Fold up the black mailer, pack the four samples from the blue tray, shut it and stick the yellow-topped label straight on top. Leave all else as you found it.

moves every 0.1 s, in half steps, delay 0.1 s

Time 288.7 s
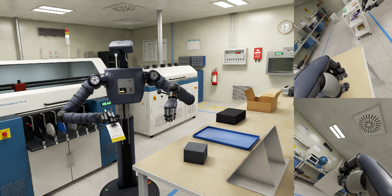C511 R448595537535543417516410461000t516541623i524553625m507553625r490543556l478541551e354600614 L530601574496599491537510592012t515467624i521440626m504440625r488439621l472437609e583588665

B500500417
B500500416
B500500416
B500500416
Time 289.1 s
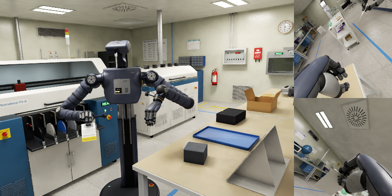C511 R412595544513543410506410458000t516541623i524553625m507553625r490543556l478541551e340600641 L500601558494600492560510580012t515467624i521440626m504440625r488439621l472437609e575588633

B500500417
B500500419
B500500421
B500500424
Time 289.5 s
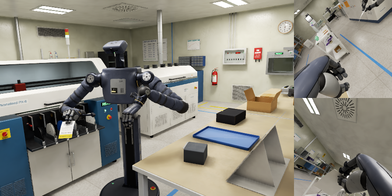C511 R379595559490543410495410458000t516541623i524553625m507553625r490543556l478541551e334600672 L468601550492600494578510562012t515467624i521440626m504440625r488439621l472437609e559588604

B500500427
B500500430
B500500433
B500500438
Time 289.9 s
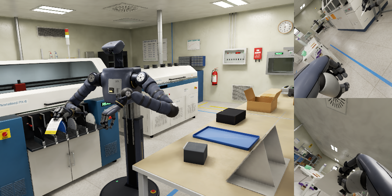C511 R354595578470543415486410460000t516541623i524553625m507553625r490543556l478541551e336600699 L439601550491600496590510543012t515467624i521440626m504440625r488439621l472437609e539588582

R501498498 B500500443
B500500448
B500500453
B500500458
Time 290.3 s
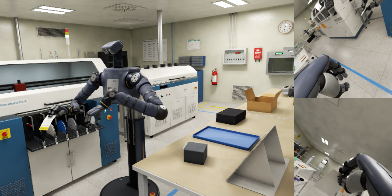C511 R339595597456543421479410463000t516541623i524553625m507553625r490543556l478541551e341600719 L417601555490600497596510528012t515467624i521440626m504440625r488439621l472437609e520588568

R502500501 L503500499 B500500464
B500500470
R503500499 B500500476
B500500482
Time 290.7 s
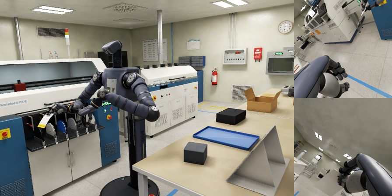C511 R331595609448543426475409465000t516541623i524553625m507553625r490543556l478541551e346600732 L405601559490600498598510517012t515467624i521440626m504440625r488439621l472437609e508588562

R501500498 L503500499 B500500488
hold
R501500498 B497500499
B492500500
